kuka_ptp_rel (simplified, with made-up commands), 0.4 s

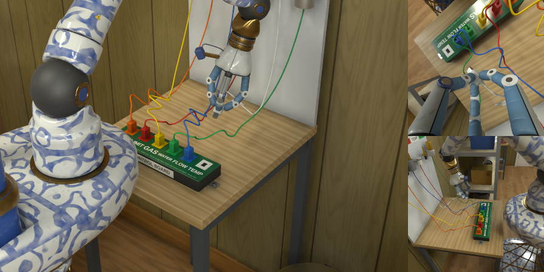R joints -12 45 -35 95 27 69 -56, 468 -74 868, -31 12 -94, 88 40 -24, 12, tips 0 -10 145, 15 6 145, -15 5 144. Torso joints 510. Camera -647 -910 1717, 65 52 -56, 62 -78 0

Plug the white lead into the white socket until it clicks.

PTP_REL {A1 9.09, A2 -6.70, A3 3.98, A4 7.41, A5 2.38, A6 -4.55, A7 -21.36}
GRIP(0.0)
